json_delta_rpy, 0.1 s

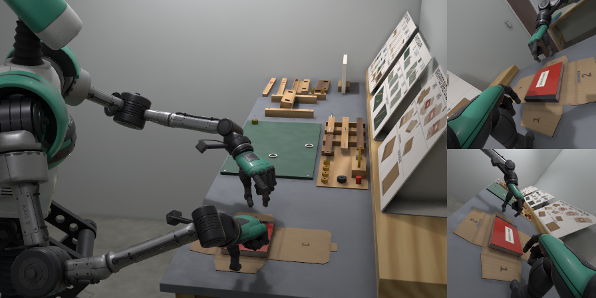R 500 -272 36, 23 25 -94, 61 72 34, 40, tips 15 9 117, 15 85 117, 6 44 74, -10 40 66, -22 39 60. L 575 -32 37, 13 -32 -94, -32 88 -34, 41, tips 15 -8 121, 15 -84 118, 6 -44 74, -10 -40 66, -21 -39 60. Base. Camera 290 -1422 724, 13 93 -35, 99 -15 -2

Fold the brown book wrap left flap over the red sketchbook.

{"right": {"position": {"x": 1.2, "y": 0.1, "z": -2.5}}, "left": {"position": {"x": 0.4, "y": 0.3, "z": -2.8}, "thumb": {"thumb_x": -1.0, "thumb_y": 0.0, "thumb_z": -0.8}}}
